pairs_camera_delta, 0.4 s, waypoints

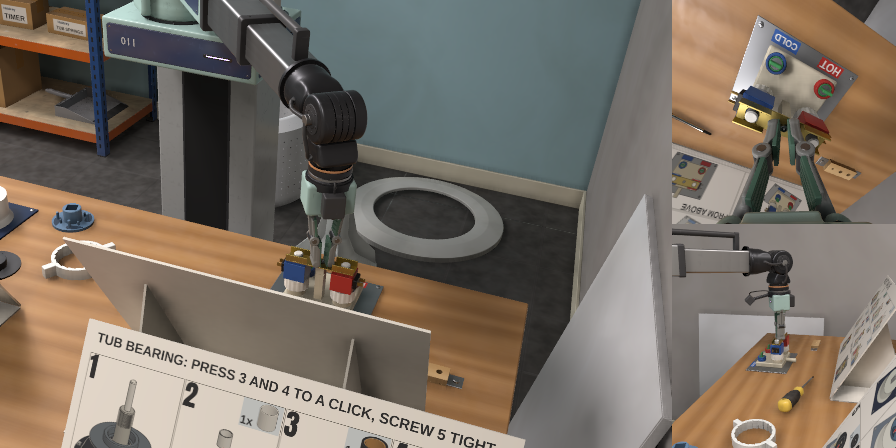R -20 47 1192, -8 85 51, 97 -4 22, 8. Base. Camera 752, 8 -85 -51

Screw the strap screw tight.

position x=+0 y=-1 z=+0 rotation rx=-5.3 ry=+54.9 rz=+33.0 grip=-8 | base forward=+0 left=-1 turn_left=+0.0
